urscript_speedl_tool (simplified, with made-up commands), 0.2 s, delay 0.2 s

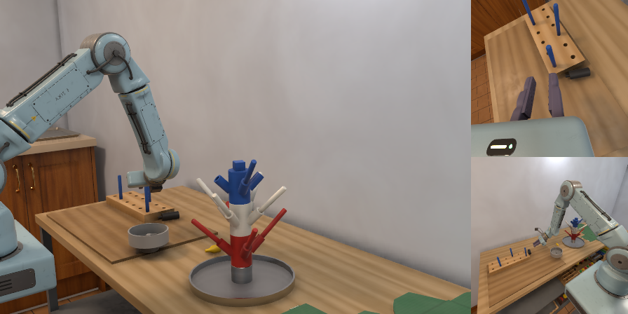R -270 375 1488, -32 50 80, 93 2 36, 23. Base. Camera 521, 0 20 98, 100 3 0

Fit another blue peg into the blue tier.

speedl(in_tool([0.005, 0.004, 0.123, -0.01, 0.03, -0.03]), a=5)
rq_move(175)
set_base([0.000, 0.000, 0.00])
